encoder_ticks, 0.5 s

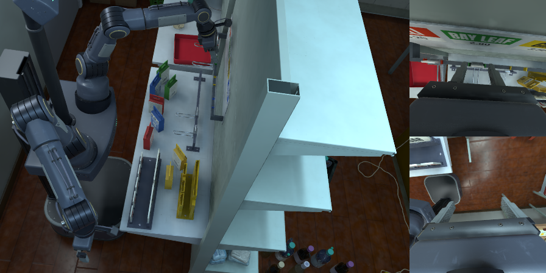R joints 51 -3 -5 93 -12 73 -54, 226 -548 223, 0 0 -100, 0 -100 0, 110. L joints -52 39 -80 69 28 72 -20, 576 238 335, 40 0 -92, 1 -100 1, 50. Torso joints 561. Base. Camera 459 -895 1436, 7 55 -83, 99 7 13
2626,2015,1991,3107,1911,2881,1433,110,1462,2491,1142,2828,2365,2867,1822,50,561,0,0,2048

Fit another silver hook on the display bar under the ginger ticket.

2626,2016,1992,3107,1911,2882,1435,110,1264,2521,1043,2967,2342,2807,1956,50,561,0,0,2048
